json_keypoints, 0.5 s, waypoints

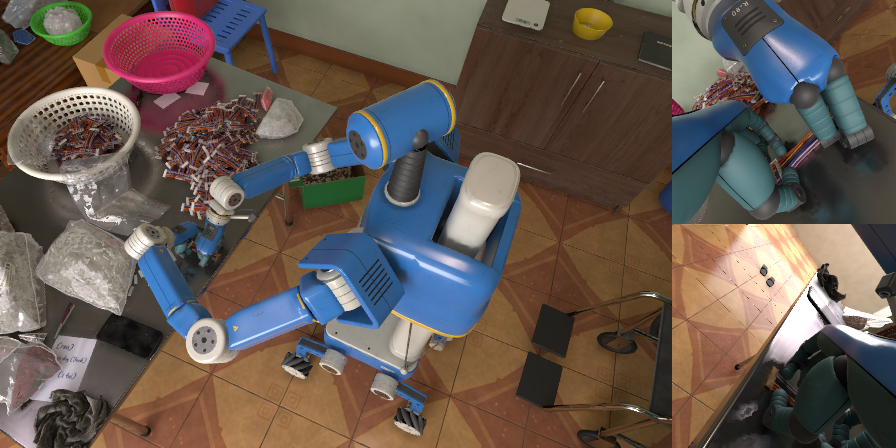R 512 185 746, 15 3 -99, 4 100 4, 7, tips 17 30 106, 18 61 108, 6 44 66. L 576 183 747, 1 -4 -100, 5 100 -4, 9, tips 17 -29 107, 18 -61 108, 6 -44 67. Base. Camera -39 623 1947, 19 -49 -85, -90 -42 4
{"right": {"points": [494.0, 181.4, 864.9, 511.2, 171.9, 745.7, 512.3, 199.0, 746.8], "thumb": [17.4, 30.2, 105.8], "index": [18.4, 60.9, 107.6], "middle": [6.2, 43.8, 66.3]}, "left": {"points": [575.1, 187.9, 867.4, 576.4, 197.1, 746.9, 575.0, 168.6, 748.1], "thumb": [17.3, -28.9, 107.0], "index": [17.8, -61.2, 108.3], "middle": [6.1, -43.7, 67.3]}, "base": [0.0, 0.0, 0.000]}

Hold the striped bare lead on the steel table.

{"right": {"points": [499.4, 182.3, 875.9, 515.6, 173.2, 756.7, 516.4, 198.6, 757.5], "thumb": [17.4, 29.8, 105.0], "index": [18.5, 56.2, 105.7], "middle": [6.2, 43.6, 67.2]}, "left": {"points": [581.4, 186.7, 878.8, 581.7, 194.6, 758.3, 580.8, 169.1, 759.4], "thumb": [17.3, -28.9, 105.0], "index": [18.8, -55.3, 105.4], "middle": [6.1, -44.7, 64.3]}}
